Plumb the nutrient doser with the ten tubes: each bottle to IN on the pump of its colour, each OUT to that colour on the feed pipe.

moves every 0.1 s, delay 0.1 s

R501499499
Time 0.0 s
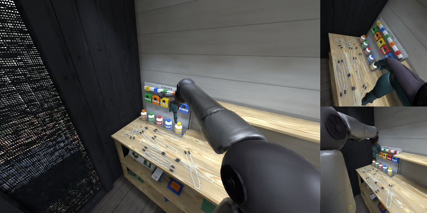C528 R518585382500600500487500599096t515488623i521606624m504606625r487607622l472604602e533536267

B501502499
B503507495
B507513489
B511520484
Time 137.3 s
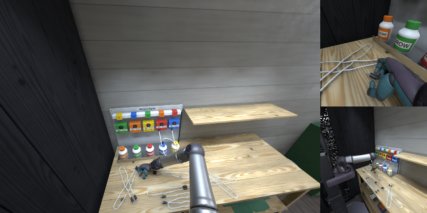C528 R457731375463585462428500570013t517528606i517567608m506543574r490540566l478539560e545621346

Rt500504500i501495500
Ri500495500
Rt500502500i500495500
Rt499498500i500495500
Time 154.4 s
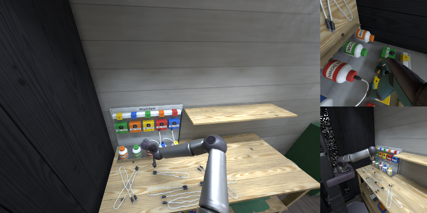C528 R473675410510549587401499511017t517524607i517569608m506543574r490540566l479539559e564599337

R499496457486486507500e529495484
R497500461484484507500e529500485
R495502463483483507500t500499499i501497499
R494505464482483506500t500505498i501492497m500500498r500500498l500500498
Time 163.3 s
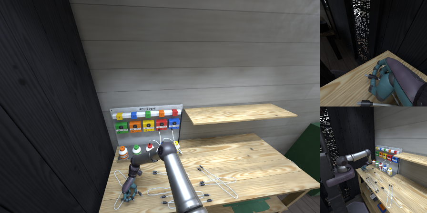C528 R451723333532586461423500436002t517534606i521556608m506545563r490543556l478542551e508617343

R502525498t502506497i500494497r500499500
R502515498t501500500i500499500m500499501
R501506499500500500500t500498500i500502500
Rt499495501i500504499
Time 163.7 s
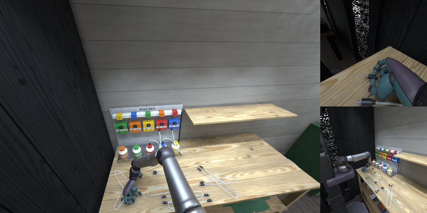C528 R451730333533585459423500437002t517534607i521558609m506545563r490542556l478542551e506625342

Rt499491501i499510499m500500503r500500502l500499502
Rt500492501i498509499m500500506r500499504l501497504
Rt501498499i498506500m500500506l501498507
Ri498501500m500500506r500499506
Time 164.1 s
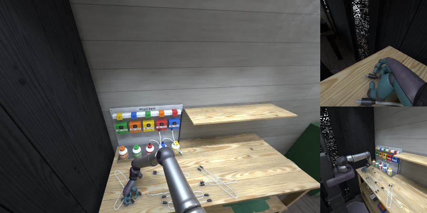C528 R451731333533585459423500437016t517525608i519567608m506544567r490541559l479540553e506625342

R497492503m500499505l500499505
R490478512r500499504l500500506
R487473515m500500503r500500502l500500506
R490478512r500500502l500501503
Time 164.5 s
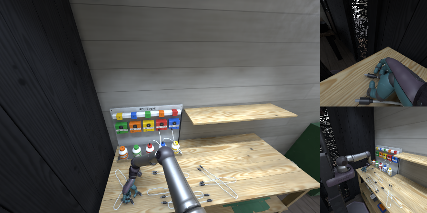C528 R449727335533585459422500437013t518527606i518567608m506543573r490540564l479538560e506624342

Rl500500499
hold
Rl500500498
hold
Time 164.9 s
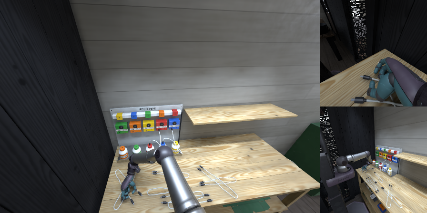C528 R447723337533585459423500437013t518527606i518567608m506544574r490540566l479539561e504622342

hold
hold
R502500499
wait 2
R506509490501495501500
R509517482502490502500
R510521481502491502500
R507518487
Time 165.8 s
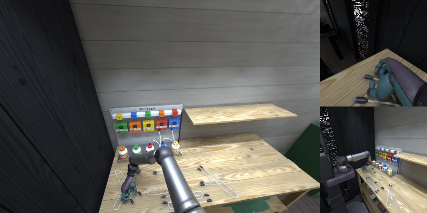C528 R449726335535585461426500433013t518527606i518567608m506544574r490540566l478539560e504623342

R504512494
R502506497500499500500
R501502499
hold
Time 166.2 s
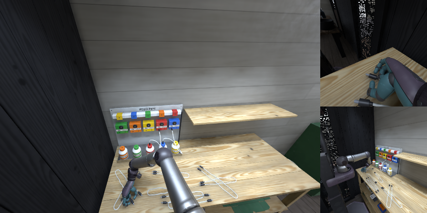C528 R450731332535586464429500430013t518527606i518567608m506544574r490540566l478539560e503626341

Rr500500501
Rl501500499
hold
hold
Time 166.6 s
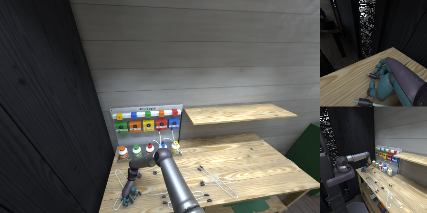C528 R450731332536586464429500430013t518527606i518567608m506544574r490540566l479539560e503626341

hold
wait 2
R501499499t500505500i500495500
hold
Ri500495500
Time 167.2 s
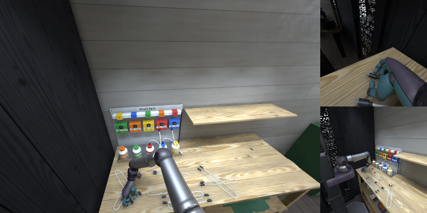C528 R450731332536586464429500429012t518528606i518566608m506544574r490540566l479539559e503626341

Ri501494500
Rt500501500
Rt500501500i501494500
Rt500503500i500500499
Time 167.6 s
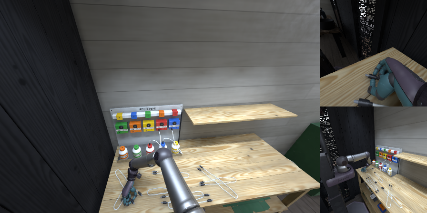C528 R450731332536586464429500430004t518532606i519559608m506544574r490540566l479539559e503626341

Rt500503498i500495497m500500499r500500499
Rt501512493i502487492m500500497r500500497l500500498
Rt502519488i504480487l500500497
R501498499t503521487i504480486m500500497r500500497
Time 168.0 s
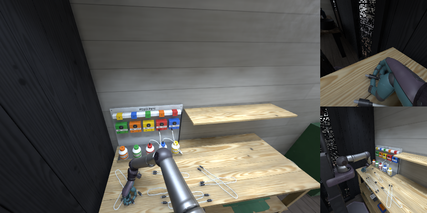C528 R450731332536586464429500430002t518534606i519557607m506544573r490540565l479539559e503626341

R501493499i503480486m500500497r500500497l501500497
R501485499t502517490i503483489m500500497r500500497
R501473499t502513494i503487493m500500497r500500497l501501498
R501465498t501509496i502490495m500500497r500500497l500500498
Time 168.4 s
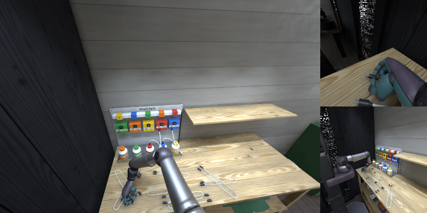C528 R450729332536586464429500430001t518534606i519557608m506544569r490540561l479539555e503624341

R501470499m500500497l500500498
Rt501509495m500500497r500501497l500500498
hold
Rt501510494i502489493m500500497l500501499
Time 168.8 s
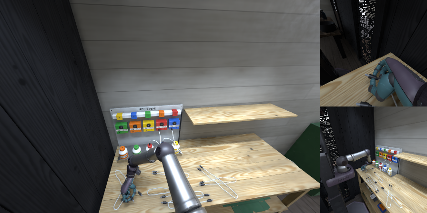C528 R450720332536586464429500430001t518534606i519557608m506544566r491540558l479539553e505616342

Rt501511494i502488493m500501498r499501499l500501499
hold
Rm500501499r499501499l500501499
Rr500501499
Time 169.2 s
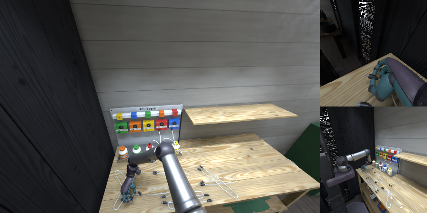C528 R450720332536586464429500430002t518534606i521557608m506545563r490541557l479540552e505616342

R501499499r500502499l500501499
Rt502509495i498490494
hold
hold
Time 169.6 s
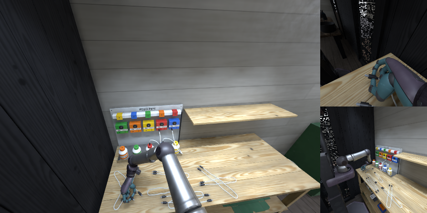C528 R450720332536586464429500430002t517534606i521556608m506545562r490543556l478542551e505616342

hold
R499480504502503498500
R498462508504507496500t502514492i503486491l500500501
R497454511505514495500t502517490i503484489
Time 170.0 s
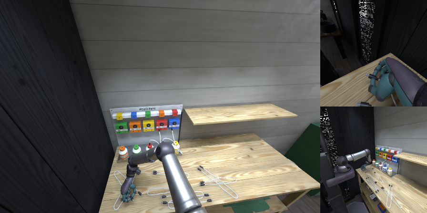C528 R450718332536586464429500430002t518534606i518557608m506545562r490543556l478542550e505615342

R498460509504519495500i504483489
R499466508503522495500t502519489i503482488
R499469508503523495500i503482488l501500500
R499469508503524495500
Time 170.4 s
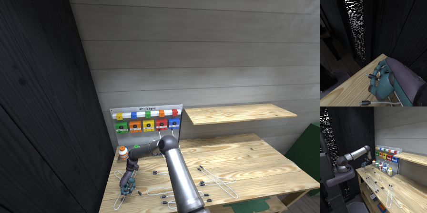C528 R449705336534586462417508445002t518534606i519556608m506545562r490543556l478542551e510601341

R500470508503524495500
R500470508502524494500
R500470508501524494500
R499469508501524494500
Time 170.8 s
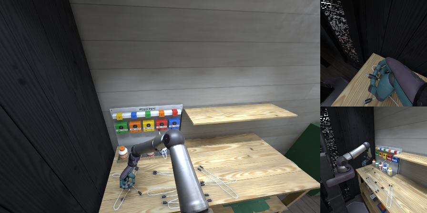C528 R448695339528585456406515470002t518534606i519557608m506545562r490543556l478542551e515589338

R499469508501524494500
R499469508500523494500
R499470508500523494500
R499470508500523494500
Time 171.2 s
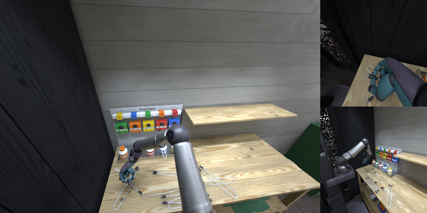C528 R447685341521584449403523497002t518534606i519557608m506545562r490543556l478542551e518578333

R500470508499524494500
R500470508499524494500
R500470508498524494500
R499470508498523494500
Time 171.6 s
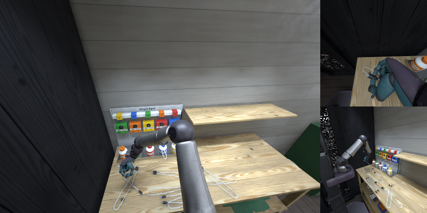C528 R446675344512582444407530523002t518534606i519557608m506545562r490543556l478542551e519569327

R499470509498524495500
R499470509497524495500
R500470508497524495500
R500470508496523495500
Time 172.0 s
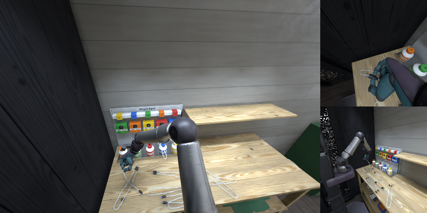C528 R445665347501580440419536547002t518534606i519557608m506545562r490543556l478542551e519560319

R500470509496523495500
R500470509496523495500
R500470508496524496500
R500470508495524496500
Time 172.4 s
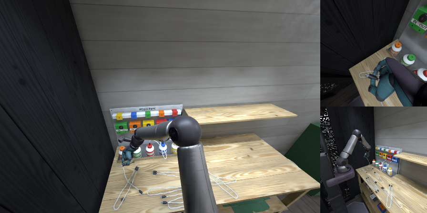C528 R444655350489577438437543565002t518534606i519557608m506545562r490543556l478542551e518554311

R500470508495524497500
R500470508495524497500
R500470508495523497500
R500471507494523498500
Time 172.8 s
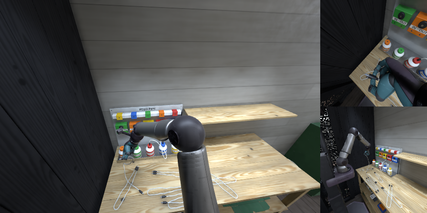C528 R443645354475575438459549577001t518534606i519557608m506545562r490543556l478542551e517549304

R500471508494523498500
R500471508494524499500
R500470507494524499500
R500470507494524499500
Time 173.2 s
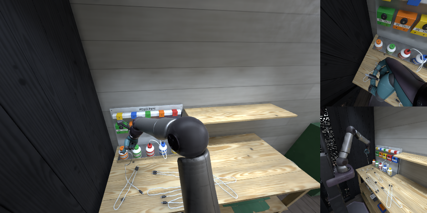C528 R442636357460571442482556581001t518534606i519557608m506545562r490543556l478542551e516546298

R501470507494524499500
R501470507494523500500t503520488i504480487
R501470507494523501500t504523485i505478484
R503470506494524501500t504526482i506475481
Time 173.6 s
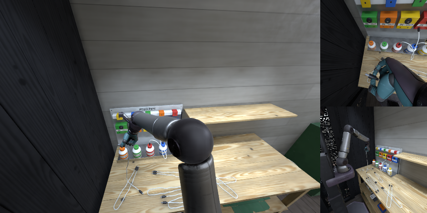C528 R441626360446568451505561579001t518534606i519556608m506545562r490543556l478542551e515543292

R504470506494524502500t505528479i507474478
R507471504494524502500t504529478i507473476
R510471504494524502500
R513472503494523503500t503527479i507473477
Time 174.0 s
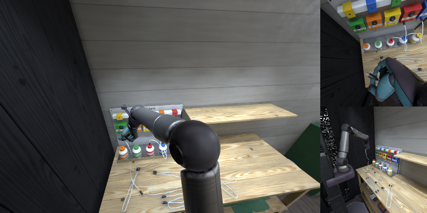C528 R441616363432564463525567570001t519535606i518557608m506545562r490543556l478542551e516541287

R516473503495523503500t503524483i506476481m500501499r500501499l500501499
R520476501495523504500t502520487i505479485m500501498r500501498l500501498
R524479499495524504500t501516490i504482488
R527483497495524504500t501515491i503484489r500500499
